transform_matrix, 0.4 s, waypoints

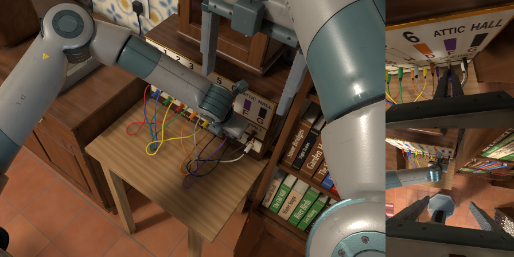R 530 -61 549, 0 0 -100, 6 -100 0, 128. L 725 46 138, 45 2 -89, 5 -100 0, 11. Base. Camera 183 -230 917, 48 37 -79, 64 -77 3
right matrix: 0.998 0.055 -0.001 0.530 0.055 -0.998 -0.003 -0.061 -0.001 0.003 -1.000 0.549; gripper: 0.128
left matrix: 0.890 0.052 0.453 0.725 0.047 -0.999 0.024 0.046 0.454 0.000 -0.891 0.138; gripper: 0.011
base: 0.000 0.000 0.000

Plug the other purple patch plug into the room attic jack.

right matrix: 0.998 0.056 -0.001 0.529 0.055 -0.998 -0.004 -0.061 -0.001 0.004 -1.000 0.550
left matrix: 0.889 0.052 0.454 0.731 0.046 -0.999 0.023 0.046 0.455 0.000 -0.891 0.138; gripper: 0.000
